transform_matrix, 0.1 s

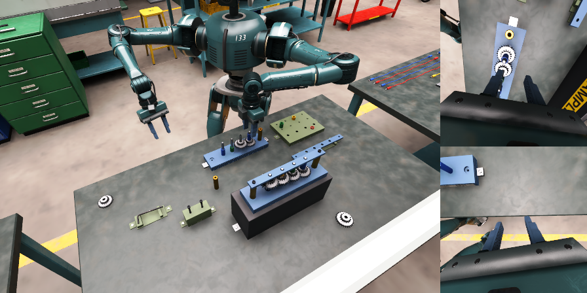R 503 -153 117, 17 29 -94, 87 -50 0, 46. L 388 189 134, 2 0 -100, 65 76 1, 46. Base. Camera 1074 381 779, -63 -30 -72, -38 93 -6
right matrix: 0.471 0.866 0.170 0.503 0.816 -0.500 0.289 -0.153 0.335 0.002 -0.942 0.117; gripper: 0.046
left matrix: -0.761 0.649 0.024 0.388 0.649 0.761 -0.005 0.189 -0.021 0.012 -1.000 0.134; gripper: 0.046
base: 0.000 0.000 0.000

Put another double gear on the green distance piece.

right matrix: 0.471 0.866 0.169 0.503 0.816 -0.501 0.288 -0.153 0.334 0.002 -0.942 0.117
left matrix: -0.782 0.621 0.048 0.384 0.621 0.783 -0.018 0.241 -0.049 0.016 -0.999 0.148
